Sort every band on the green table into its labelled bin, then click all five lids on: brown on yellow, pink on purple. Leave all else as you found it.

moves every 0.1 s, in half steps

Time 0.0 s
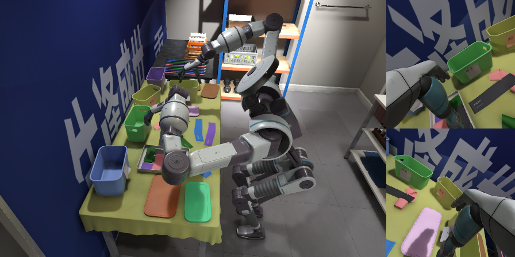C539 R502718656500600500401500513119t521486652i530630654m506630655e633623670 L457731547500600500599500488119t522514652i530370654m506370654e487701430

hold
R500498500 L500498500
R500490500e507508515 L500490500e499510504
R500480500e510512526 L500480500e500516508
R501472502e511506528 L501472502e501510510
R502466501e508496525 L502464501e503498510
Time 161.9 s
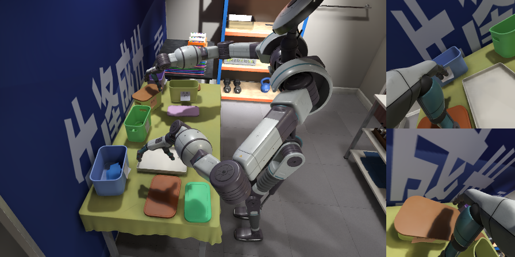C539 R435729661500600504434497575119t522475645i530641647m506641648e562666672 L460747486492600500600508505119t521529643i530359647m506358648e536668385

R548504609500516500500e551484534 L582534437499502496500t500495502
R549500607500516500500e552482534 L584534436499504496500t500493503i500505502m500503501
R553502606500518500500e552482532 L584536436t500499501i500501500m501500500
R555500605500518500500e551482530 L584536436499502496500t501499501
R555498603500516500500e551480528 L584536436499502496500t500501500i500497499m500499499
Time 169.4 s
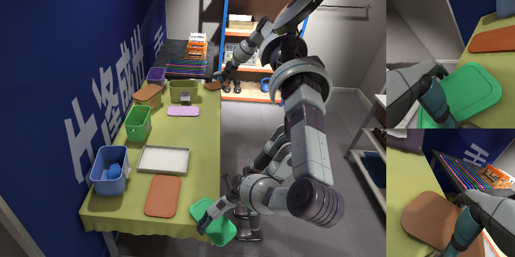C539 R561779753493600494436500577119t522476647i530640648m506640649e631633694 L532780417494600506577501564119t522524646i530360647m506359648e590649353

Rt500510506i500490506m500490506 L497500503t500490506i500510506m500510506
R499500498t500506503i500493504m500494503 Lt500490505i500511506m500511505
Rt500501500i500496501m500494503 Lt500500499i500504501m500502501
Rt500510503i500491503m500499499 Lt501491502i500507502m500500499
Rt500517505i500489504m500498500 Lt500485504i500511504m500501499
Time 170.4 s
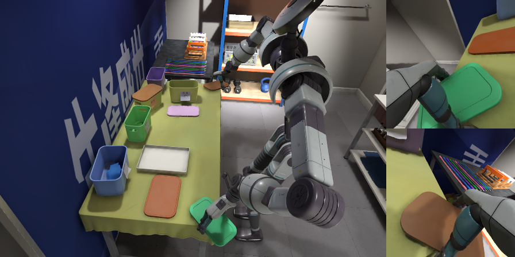C539 R560779753492600495436499577119t521477648i529636651m506633653e631632694 L532779417493600505577502564119t521521648i530364651m506368653e589650354

Rm500501499
Rt500499499i500501499m500502498
Rt500498498i500501499m500502498
Rt500495496i500506496m500505497
Rt499496497i500507495m500507496
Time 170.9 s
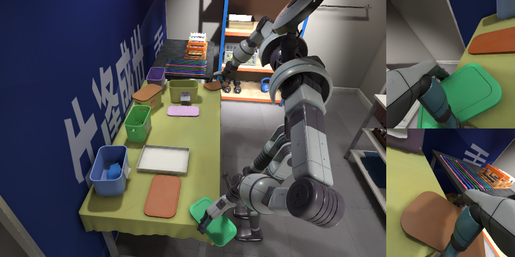C539 R561780753493600495436499577119t521473645i530640648m506637650e631633694 L532779417493600505577503564119t521521648i530364651m506367653e589650354

Rt500499499i500504497
Rt501502501
Ri500499500
R500502500t501501500i500497501
Rt500504502i500494504m500496503
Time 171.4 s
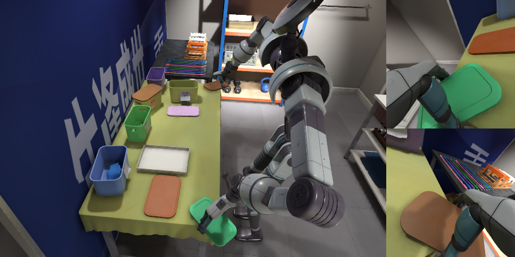C539 R561780753493600495436500577119t522474645i530641647m506642647e631633694 L532779417493600505577503564119t521521648i530364651m506367653e589650354

Rt500507504i500491505m500493505
Rt500510506i500489506m500490506
Rt500510505i500493503m500494503
Rt500499499i501500500m500494503
Rt500506502i500496502m500499501 Lt502482505
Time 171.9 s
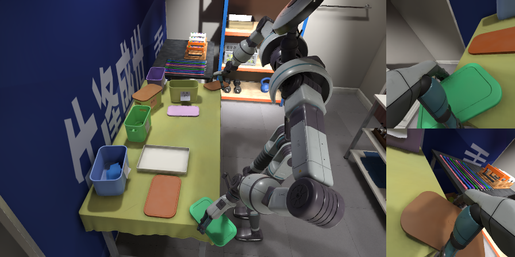C539 R561780753493600494436500577119t521477648i530635651m506633654e631633694 L532779417493600505577503564119t521521648i530364651m506367653e589650354

Rt500512504i500492504m500496501
Rt500518505i499488504m500496500
Rt501520506i499485505m500495500
Ri499486504
R499506498t501520506
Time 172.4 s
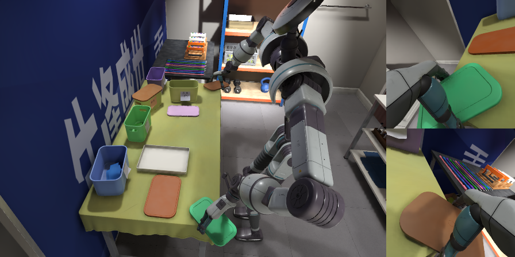C539 R560779753492600495436499577119t521477648i530635652m506631654e631633694 L532779417493600505577503564119t522521649i530364651m506368653e589650354

hold
hold
R502504499
R504502501 Lt500481505i500510503m500502500
R505500503
R505498503
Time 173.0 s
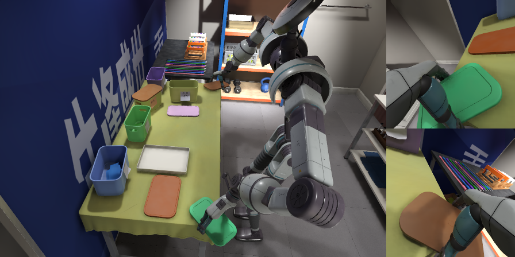C539 R561779753492600495436499577119t521477648i530634652m506631654e631632694 L532779417493600505577503564119t522521649i530364651m506367652e589650354

R505496503
hold
R502500501
Rt500521506i500491503
hold
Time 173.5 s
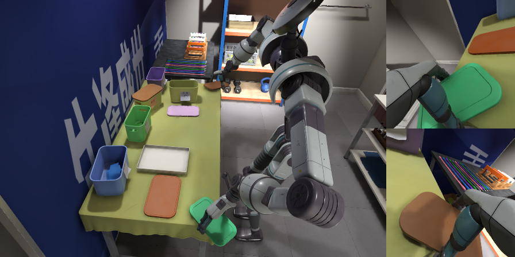C539 R561778754492600495436499577119t521478649i530633652m506631654e631631694 L532779417493600505577503564119t522521649i530364651m506367652e589650354

R502502501
hold
R499504502
R497508505t500515504i500493502m500497500
Rt500505502i500498501m500499500
Rt500500499i500501500m500501500
Rt500499500i500501500m500501500
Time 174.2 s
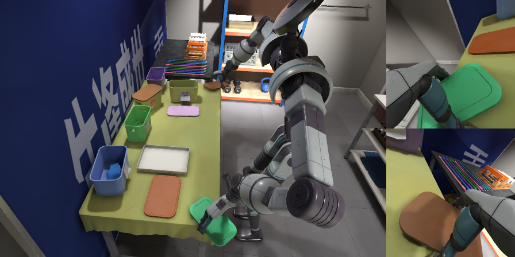C539 R561778754492600495436499577119t521477648i530634652m506632653e631632694 L532779417493600505577502564119t522521649i530364651m506367652e589650354

Rt500500499i500501499m500501499
Rt500500499i500501500m500501499
Rt500498498i500503498m500503498
Rt500495496i500508495m500507496
Rt498494496i500509494m500510494
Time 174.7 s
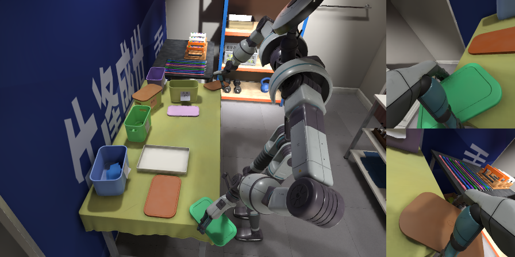C539 R561779754493600495436500577119t521474646i530637650m506636651e631632694 L532779417493600505577503564119t522521649i530364651m506367652e589650354

Rt497497497
Rt500500499i500503497m500505497
hold
hold
hold
R502504499
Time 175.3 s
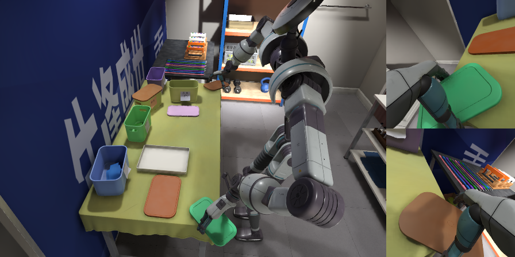C539 R561779754493600494436500577119t521472643i530644645m506644646e631632694 L532779417493600505577502564119t522521649i530364651m506367652e589650354

R504506499
R504508499
R500506500
hold
hold
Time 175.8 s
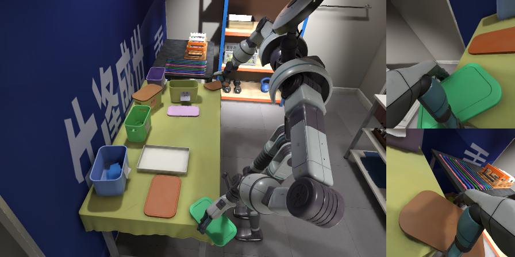C539 R561780754493600494436500577119t521472643i530644645m506644646e630634694 L532779417493600505577502564119t522521649i530364651m506367652e589650354

hold
Rt500501501i500499501m500498501
Rt500505504i500495504m500494504 Lt500480505i500509503
Rt500508506i500492506m500491506
Rt501511507i500489507m500489507
Ri500489506m500489505
Rt501495496i500497501m500498501
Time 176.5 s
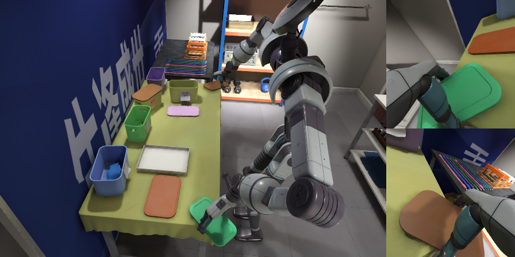C539 R561780754493600495436499577119t521477649i530637650m506634653e630633694 L532779417493600505577502564119t521520649i530364651m506367652e589650354

Rt500512504i500493502
Rt499520506i500491503m500499499
R501506498t499526508i500491503m500496500
Rt500523507
Rt501522507i499490503
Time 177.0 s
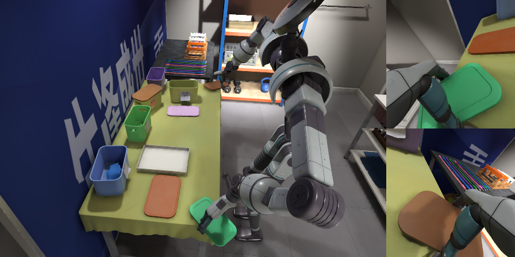C539 R561779754492600495436498577119t520478648i530636651m506633653e631633694 L532779417493600505577502564119t521520649i530364651m506367652e589650354

Ri499490503
hold
hold
Rt501511504i500495502m500499500
Rt499500500i500501500m500499500
Rt500499500m500501500
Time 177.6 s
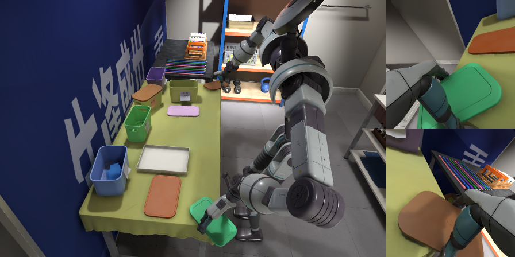C539 R561779754492600495436499577119t520475647i530636651m506633653e631633694 L532779417493600505577502564119t521520649i530364651m506367652e589650354

Ri500501499m500501499
Rt500500499i500501499m500502499
Rt500499499i500502499
Rt500501499
Ri500503498m500499500
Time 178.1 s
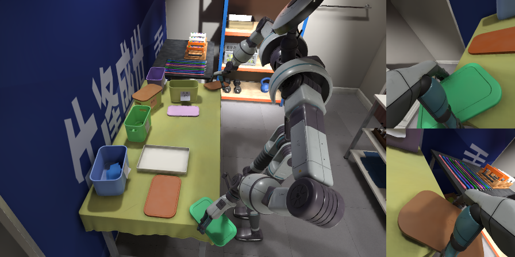C539 R561780754492600495436499577119t520474646i530637651m506635652e630633694 L532779417493600505577502564119t521520649i530364651m506367652e589650354

Ri500503498
Ri500503498
Ri500503498
Rt501506503i500493502m500501500
Rt501506502i500491504
Ri500493503m500502500 Lt501490503i500504502m500502500
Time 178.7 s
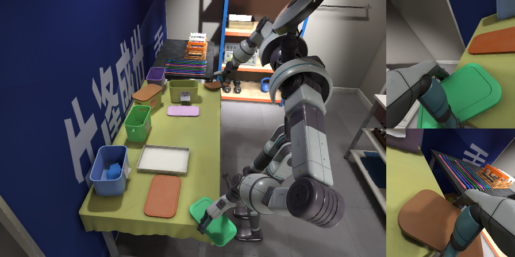C539 R561780754492600495436499577119t520476647i530635652m506634652e630633694 L532779417493600505577502564119t521520649i530364651m506367652e589650354

Rt501503501i500499500m500503499 Lt500499500i500499500m500500501
Rt501499499i500506496m500505497 Lt500501500m500499500
Rt501498499i500505496m500505497 Lt500501499i500499499m500499499
Ri500505495 Lt500501499
Rt500499499i500504495 Lt500501499i500499499m500499498
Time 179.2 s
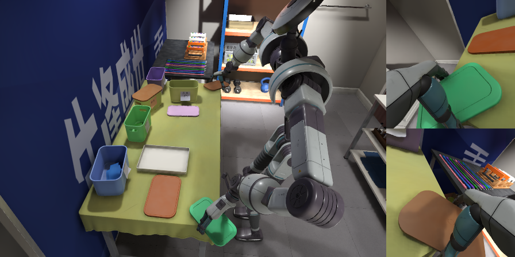C539 R561780754493600495436499577119t522476646i530639649m506640649e630634694 L532780417493600505577502564119t521522648i530362650m506366651e589650354

Ri500502498 Lt499504497i500493496m500495497
Lt498505496i501490493
Ri500499501 Lt500504496i501489491m500495498
Ri500499501 Lt501500500i501496495
L502500499t502498502i500503501
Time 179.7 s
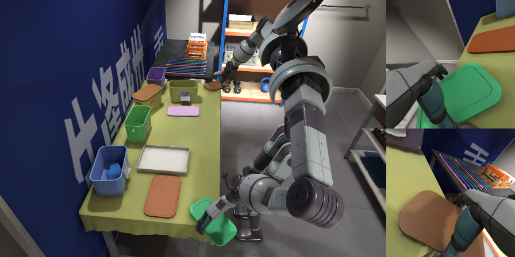C539 R561780754493600495436500577119t522475645i530641647m506640649e630633694 L532780418494600505577501564119t521527643i530354643m505360648e589650354

R501500498 L503500497t501497502i500506504
Rt500503502i500497502m500496502 L503502497i500504502m500503502
Rt500504503i500494503m500495503 Lt500496502i500505503m500504503
Rt500504503i500494503 Li500505503m500505503
Rt500504502i500496502m500497502 Li500504503m500504503
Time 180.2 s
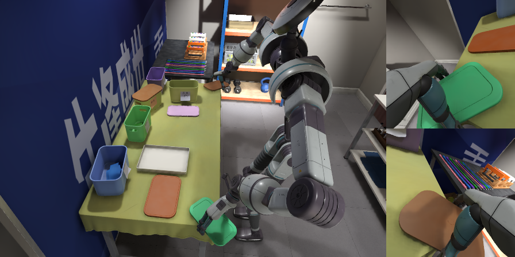C539 R561780754493600495436499577119t521478647i530636650m506636651e631633694 L532780417494600506577501564119t522523647i530361648m505363651e590649354

Rt500501500i500501500m499500500 Lt500498501i500505503
Rt500504501i500499500m500499500 Lt500497502
Rt500507502i500496501m500498500 Lt500497502
Rt500509503i500493502m500497500 Lt500498500m500502500
Lt500495501i500504501m500503500
Rm500496501 Lt500491502i500507502m500505501
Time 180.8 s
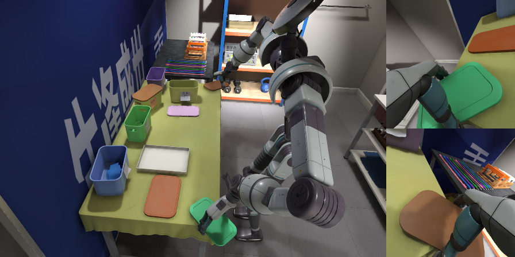C539 R562780754493600494436500577119t521481649i530635650m506635651e631633694 L532780417494600506577501564119t522520648i530365650m506366653e590649353

hold
Ri500494502 Li500507502m500505501
hold
Lm500506501
hold
R500500500t500509502i500492503m500495501 L500498500t499492502i499509503m500507501
R500498500t500510502i500491503 L500496500t499491502i499510503
R500494500 L500494500
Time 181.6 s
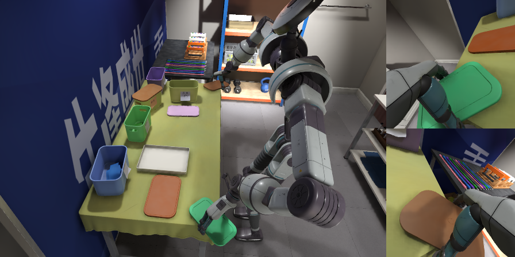C539 R562780754493600494436500577119t522483649i530636650m506635652e631633694 L532780417494600506577501564119t522517649i530365650m505366653e590649353

R500490500m500494501 L500490500i500510504m501508502
R500490500 L500490500
R500494500
Lt498493501
Lt498495501i500510503m500508501
Lt498496500i500509503m500507501
R500494500t499507501i499489503 L500494500t498497500
